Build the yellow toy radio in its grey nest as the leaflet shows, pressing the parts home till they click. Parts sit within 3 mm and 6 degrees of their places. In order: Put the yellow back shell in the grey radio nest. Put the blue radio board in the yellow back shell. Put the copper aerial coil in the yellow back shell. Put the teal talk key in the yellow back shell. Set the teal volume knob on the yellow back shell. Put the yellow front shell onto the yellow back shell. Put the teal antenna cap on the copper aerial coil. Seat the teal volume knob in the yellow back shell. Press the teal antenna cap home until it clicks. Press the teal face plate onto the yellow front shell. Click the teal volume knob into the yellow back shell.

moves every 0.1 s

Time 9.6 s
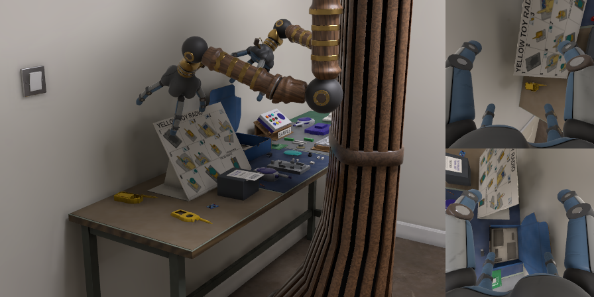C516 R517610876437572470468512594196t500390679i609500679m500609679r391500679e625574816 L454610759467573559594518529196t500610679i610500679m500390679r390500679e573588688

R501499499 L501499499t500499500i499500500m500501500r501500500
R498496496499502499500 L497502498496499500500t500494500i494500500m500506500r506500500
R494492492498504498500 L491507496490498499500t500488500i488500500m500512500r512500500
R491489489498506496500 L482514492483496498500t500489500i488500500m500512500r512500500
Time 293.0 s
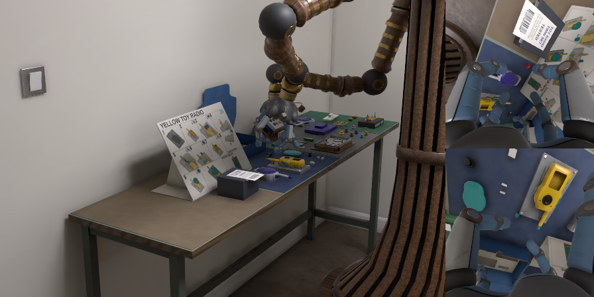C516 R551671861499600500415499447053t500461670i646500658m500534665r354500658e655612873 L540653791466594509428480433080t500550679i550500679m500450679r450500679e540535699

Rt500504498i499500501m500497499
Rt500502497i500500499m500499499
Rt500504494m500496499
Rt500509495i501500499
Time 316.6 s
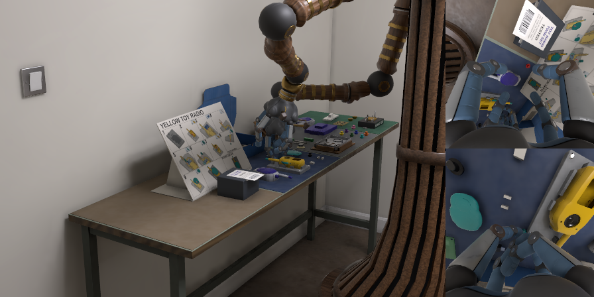C516 R557690864500600500415500448006t500496674i473500609m500522679r516500641e661614873 L540653791466594509428480433080t500550679i550500679m500450679r450500679e540535699

Rt500498500m500497500
Rt500497501m500497500
Rt500498500m500497500
Rt500500499m500497500
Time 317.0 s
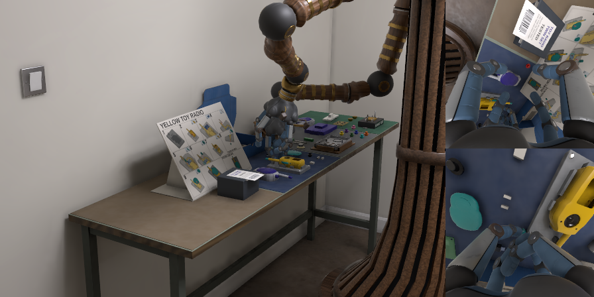C516 R557690864499600500415500448006t500494674i473500609m500520680r516500641e661614873 L540653791466594509428480433080t500550679i550500679m500450679r450500679e540535699

Rt500503498m500497500
Rt500506496m500497500
Rt500508496m500497500
Rt500510494
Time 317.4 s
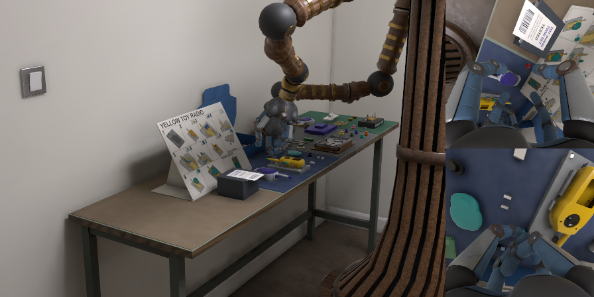C516 R557690864499600500415499448004t500496673i473500609m500519681r516500641e661614873 L540653791466594509428480433080t500550679i550500679m500450679r450500679e540535699

Rt500507496
Rt500503498
Rt500498500
Rt500495502
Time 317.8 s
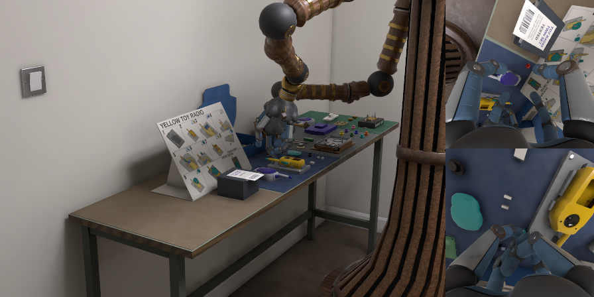C516 R557690864499600500415499448004t500496673i473500609m500519681r516500641e661614873 L540653791466594509428480433080t500550679i550500679m500450679r450500679e540535699

hold
Rt500501499
Rt500503498m500497499
R501500502t500504497
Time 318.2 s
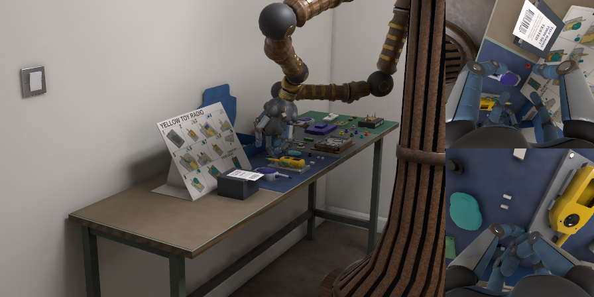C516 R557690864499600500415499448005t500493674i473500609m500518681r516500641e661614873 L540653791466594509428480433080t500550679i550500679m500450679r450500679e540535699

R500500503t500505497
R499500504t500505497m500496499
R498501504t500506497
R498501505
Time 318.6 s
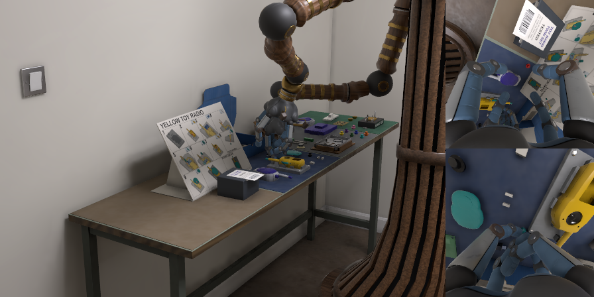C516 R556690865499600500415499448004t500495674i473500609m502518681r516500641e660614873 L540653791466594509428480433080t500550679i550500679m500450679r450500679e540535699

R498501505t500503498
Rt500502498
Rt500501499m499495499
Rt500503498m500496499
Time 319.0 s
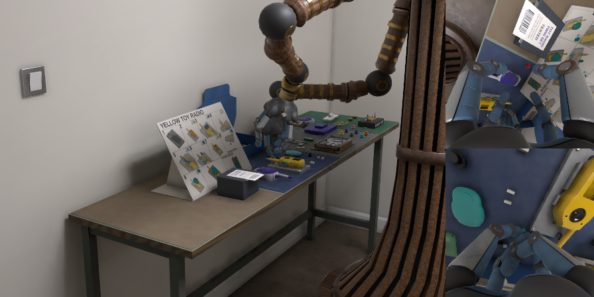C516 R555690866499600500415499448004t500494674i473500609m502518682r516500641e660614874 L540653791466594509428480433080t500550679i550500679m500450679r450500679e540535699

Rt500504497
Rt500505497r503500495
R500501503t500507496m500496499
R498501505t500507496
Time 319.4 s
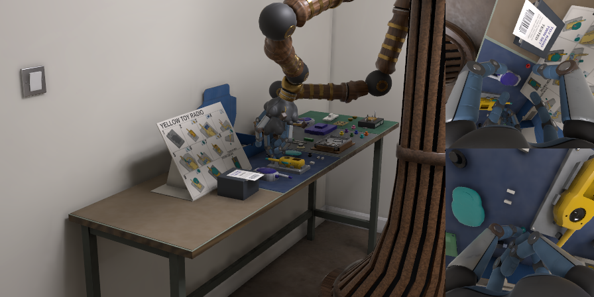C516 R555690867499600500415499448003t500495674i473500609m503518682r516500641e660614874 L540653791466594509428480433080t500550679i550500679m500450679r450500679e540535699

R496502506
R496502505t500503498m499496499
R495502506t500501499
R495502506t500498501m497497499
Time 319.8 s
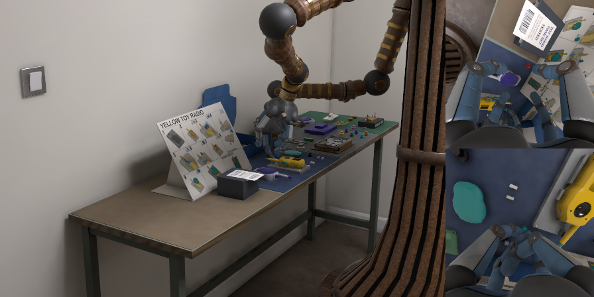C516 R553689868499600500415499448003t500494674i473500609m507517682r516500641e657613874 L540653791466594509428480433080t500550679i550500679m500450679r450500679e540535699

R496502506t500497501
R497502505t500497501
hold
Rt500501499m497499499
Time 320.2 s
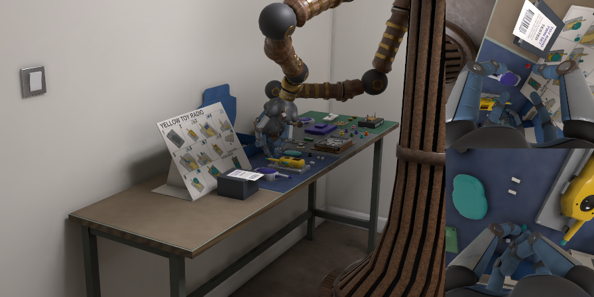C516 R551690870500600500415499448005t500490676i473500609m507515681r516500641e656612875 L540653791466594509428480433080t500550679i550500679m500450679r450500679e540535699

R501501502t500504498m498498499
Rt500506497
Rt500508496
Rt500508496m498497499
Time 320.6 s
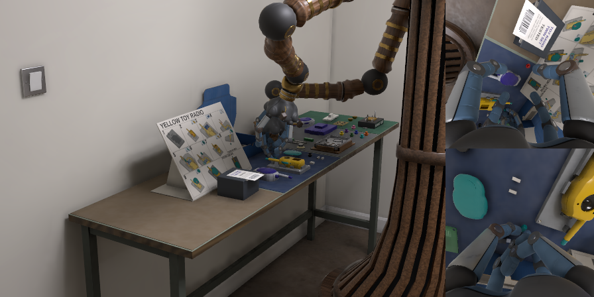C516 R551690870499600500415499448003t500492676i473500609m507515681r516500641e656612875 L540653791466594509428480433080t500550679i550500679m500450679r450500679e540535699

Rt500509495r504500494
R501500501
R501499501t500507496
Rt500506497
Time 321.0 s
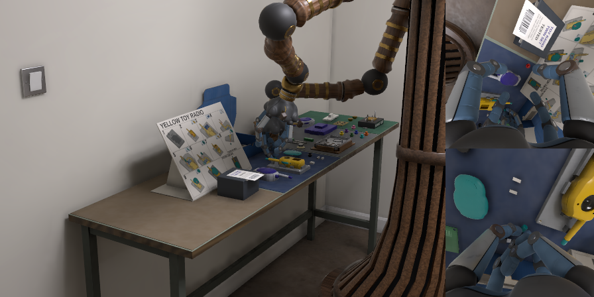C516 R551690870500600500415500448003t500493676i473500609m507516681r516500641e656612875 L540653791466594509428480433080t500550679i550500679m500450679r450500679e540535699

Rt500505497
Rt500503498
R501500500t500501499
Rt500494502m500503501
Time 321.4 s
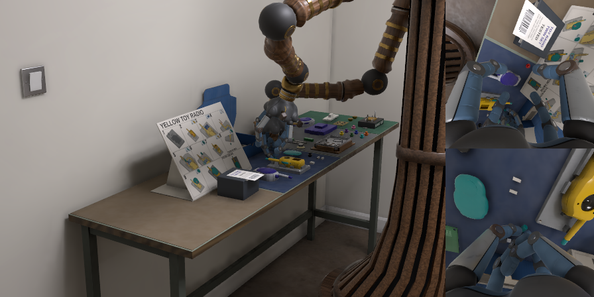C516 R551690870500600500415500448003t500493676i473500609m507516681r516500641e656612875 L540653791466594509428480433080t500550679i550500679m500450679r450500679e540535699

Rm496503501
Rt500494502m494503501
Rt500494501m494503500
Rt500494501m495503500
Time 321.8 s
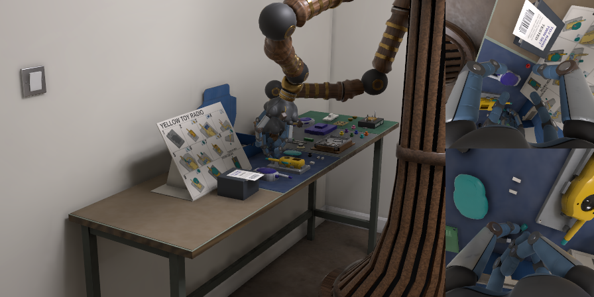C516 R551690870500600500415500448012t500486678i473500609m502517681r516500641e656612875 L540653791466594509428480433080t500550679i550500679m500450679r450500679e540535699

Rt500494501m499503500
Rt500494501m503503500
Rt500494501m506503500
Rt500494501m506503500
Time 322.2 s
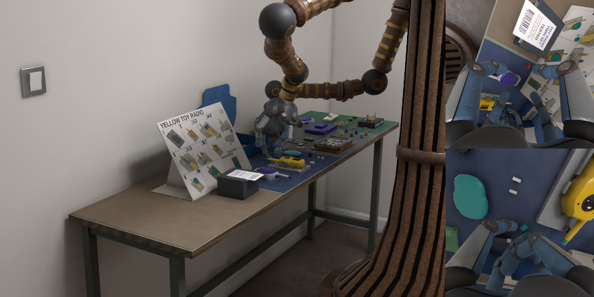C516 R551690870500600500415500448022t500478679i473500609m504520681r516500641e656612875 L540653791466594509428480433080t500550679i550500679m500450679r450500679e540535699

Rm503503500
Rt500498500m501503500
Rt500500499m498503500
Rt500501499m498503500
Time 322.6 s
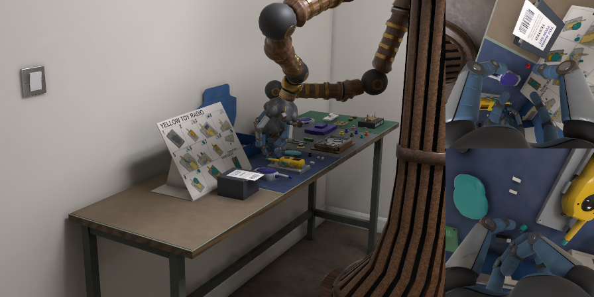C516 R551690870500600500415500448029t500475679i473500609m506523681r516500641e656612875 L540653791466594509428480433080t500550679i550500679m500450679r450500679e540535699

R501498500t500502499m496508500r509500484
R501493500t500502499m496509500
R501487500500501500500t500503498m497507499r509500484
R502483501500502500500m498503499r509500484
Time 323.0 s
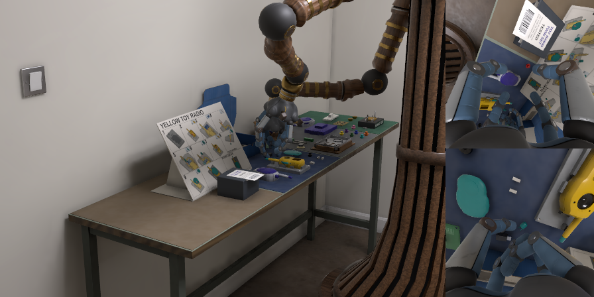C516 R551687870499600500414500448035t500477678i473500609m501531680r516500640e656612875 L540653791466594509428480433080t500550679i550500679m500450679r450500679e540535699

R502481500500505500500
R502483499500514500500t500501499m499500499
R504485499500524499500r509500484
R505487499500530499500
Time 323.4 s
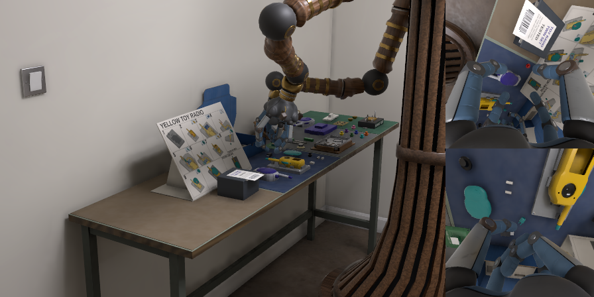C516 R552680870500600500405500468033t500479676i473500609m500532679r516500640e656613875 L540653791466594509428480433080t500550679i550500679m500450679r450500679e540535699

R504487498500532500500
R504489498500533500500
R504491499500533500500
R504494499500532500500
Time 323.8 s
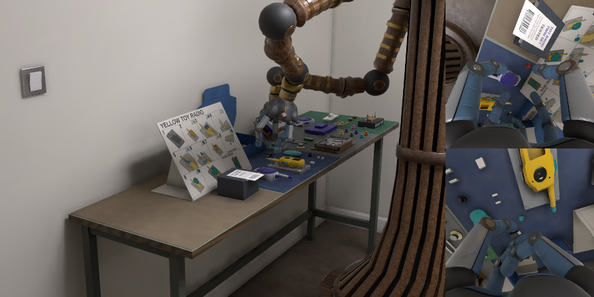C516 R553675869500600500401500517033t500479676i473500609m500532679r516500640e657613874 L540653791466594509428480433080t500550679i550500679m500450679r450500679e540535699

R503496499500531500500
R502497500500520500500
R501498500500507500500
hold
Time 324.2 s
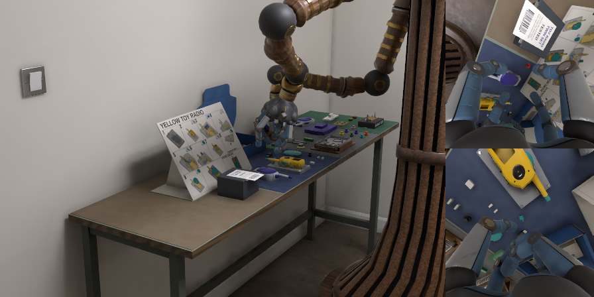C516 R554674869500600501411500546033t500479676i473500609m500532679r516500640e658613873 L540653791466594509428480433080t500550679i550500679m500450679r450500679e540535699

hold
R502498500499514501500t500499497i511500530m500512498r496500508
R503497500500528501500t500496487i570500574m500506490r432500546
R503496499500532500500i651500561m500500485r354500528
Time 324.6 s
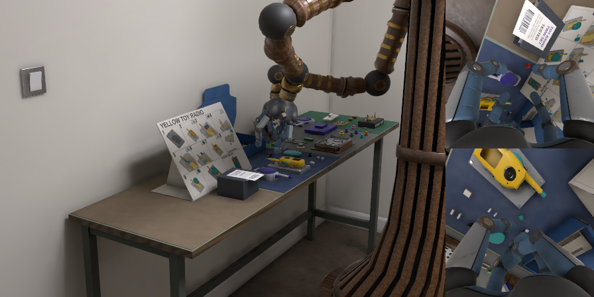C516 R554673869500600500423500563039t500478671i482500635m500537675r499500662e658613873 L540653791466594509428480433080t500550679i550500679m500450679r450500679e540535699

R502495500500532500500i664500522m500494488r355500495
R502495500500533500500m500491494
R503496499500533500500t500501498i544500475m500498498r463500477
R503497500500532500500t500508493i507500494m500489493r494500495
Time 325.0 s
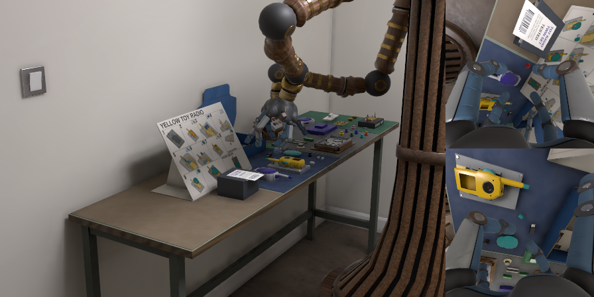C516 R554672868500600500463500593034t500476663i642500661m500530663r357500660e658613872 L540653791466594509428480433080t500550679i550500679m500450679r450500679e540535699

R503498500500532500500t500490500i504500497m500495500r497500497
R502499499500532500500t500494502
R502499500500533500500t500500501i502500498m500500501r497500498
R503499500500533501500t500513494i495500504m500489492r502500502
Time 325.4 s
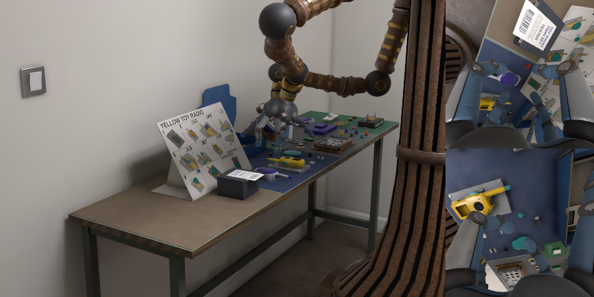C516 R555671868501600500512500599032t500474662i646500658m500525662r355500657e658613871 L540653791466594509428480433080t500550679i550500679m500450679r450500679e540535699

R503499499500532501500t500500501i501500500m500499500r499500500
R503499499500532500500t500497503m500503503
R502498499500532500500r499500499
R502499500500532500500
